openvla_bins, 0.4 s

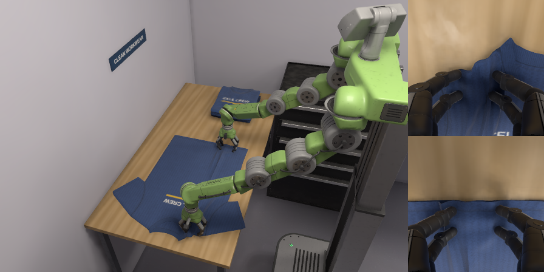R 140 66 2001, 4 77 63, 95 17 -27, 58, tips 18 -36 147, 18 38 146, -18 38 147, -18 -39 146. L -48 432 1571, 3 77 64, -95 -18 27, 46, tips 18 32 146, 18 -30 146, -18 -29 146, -18 29 146. Base. Camera 1344, -4 -77 -63

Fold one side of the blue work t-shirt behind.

128 128 128 128 128 128 0 128 146 124 128 104 121 128 104 121 128 152 121 127 128 128 128 128 128 129 128 129 128 128 127 128 128 126 128 128 129 128 128 128 128
